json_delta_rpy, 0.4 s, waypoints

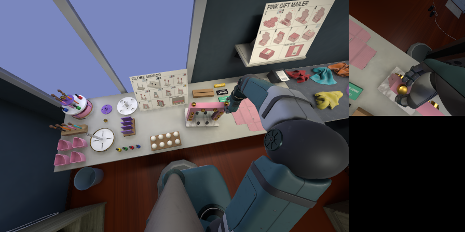R 333 521 281, 10 59 -80, -14 -79 -60, 33, tips 16 23 125, 24 70 125, 6 71 125. Base. Head 80 67. Camera -50 231 913, 7 38 -92, 99 -17 0

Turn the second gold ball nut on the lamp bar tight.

{"arm": {"position": {"x": 5.5, "y": 2.2, "z": 2.5}, "rotation": {"roll": 0.2, "pitch": 0.0, "yaw": 47.6}, "grip": 0.35, "thumb": {"thumb_x": 0.0, "thumb_y": 0.3, "thumb_z": -0.1}, "index": {"index_x": 0.2, "index_y": 1.0, "index_z": 0.2}, "middle": {"middle_x": 0.0, "middle_y": 0.0, "middle_z": 0.2}}, "head": {"pan": -0.1, "tilt": 0.0}}
